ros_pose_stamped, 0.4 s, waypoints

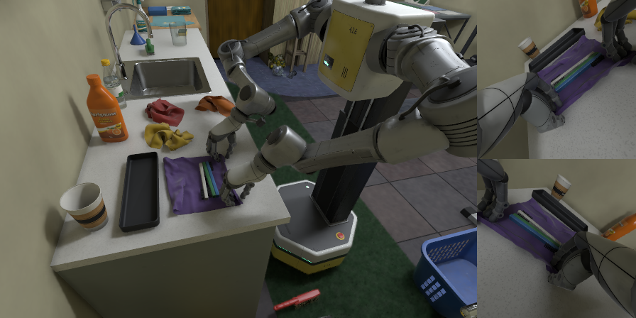R 579 105 932, 1 3 -100, 100 6 1, 18, tips 16 34 135, 25 68 135, 6 68 135, -11 68 131. L 580 292 931, 2 -3 -100, -99 11 -2, 18, tips 16 -33 134, 25 -67 135, 7 -67 135, -12 -69 131. Base. Camera 727 755 1505, -23 -72 -66, -96 28 3
right_pose: {position: {x: 0.5795, y: 0.1055, z: 0.9315}, orientation: {x: -0.684, y: -0.729, z: -0.016, w: 0.007}}
right_gripper: {position: 0.0179}
right_thumb: {thumb_x: 0.0157, thumb_y: 0.0335, thumb_z: 0.1347}
right_index: {index_x: 0.0247, index_y: 0.0676, index_z: 0.1354}
right_middle: {middle_x: 0.0064, middle_y: 0.0676, middle_z: 0.1348}
right_ring: {ring_x: -0.0115, ring_y: 0.0684, ring_z: 0.1315}
left_pose: {position: {x: 0.5798, y: 0.2925, z: 0.9310}, orientation: {x: 0.667, y: -0.745, z: 0.018, w: 0.005}}
left_gripper: {position: 0.0182}
left_thumb: {thumb_x: 0.0157, thumb_y: -0.0330, thumb_z: 0.1338}
left_index: {index_x: 0.0246, index_y: -0.0674, index_z: 0.1352}
left_middle: {middle_x: 0.0068, middle_y: -0.0674, middle_z: 0.1351}
left_ring: {ring_x: -0.0115, ring_y: -0.0687, ring_z: 0.1310}
base: {forward: 0.0000, left: 0.0000, turn_left: 0.000}

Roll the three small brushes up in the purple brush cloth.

right_pose: {position: {x: 0.5790, y: 0.1055, z: 0.9271}, orientation: {x: -0.684, y: -0.730, z: -0.015, w: 0.008}}
right_gripper: {position: 0.0183}
right_thumb: {thumb_x: 0.0158, thumb_y: 0.0328, thumb_z: 0.1342}
right_index: {index_x: 0.0247, index_y: 0.0678, index_z: 0.1354}
right_middle: {middle_x: 0.0064, middle_y: 0.0677, middle_z: 0.1352}
right_ring: {ring_x: -0.0115, ring_y: 0.0689, ring_z: 0.1315}
left_pose: {position: {x: 0.5796, y: 0.2926, z: 0.9274}, orientation: {x: 0.667, y: -0.745, z: 0.018, w: 0.006}}
left_gripper: {position: 0.0185}
left_thumb: {thumb_x: 0.0159, thumb_y: -0.0327, thumb_z: 0.1342}
left_middle: {middle_x: 0.0068, middle_y: -0.0675, middle_z: 0.1352}
